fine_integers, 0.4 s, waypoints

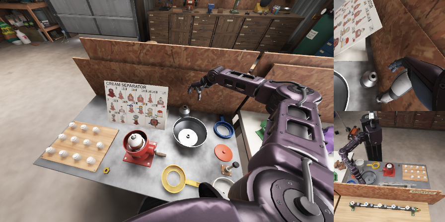R 559 -342 217, -6 -1 -100, 96 26 -6, 69, tips 13 -1 104, 20 80 106, 5 80 105, -9 33 56, -18 33 50. Base. Head -18 50. Camera 124 -27 680, 61 -20 -77, -31 -95 0
55891,-34230,21683,-18844,-24603,710,6922,1297,-146,10447,2002,8049,10560,542,8022,10500,-865,3344,5560,-1819,3318,4954,0,0,0,-3133,8735

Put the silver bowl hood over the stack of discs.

60270,-32036,11041,-19191,-24888,-5,6921,1293,-158,10446,2014,8073,10536,545,8031,10501,-873,3356,5559,-1749,3324,4898,-1,-2,0,-3131,8734
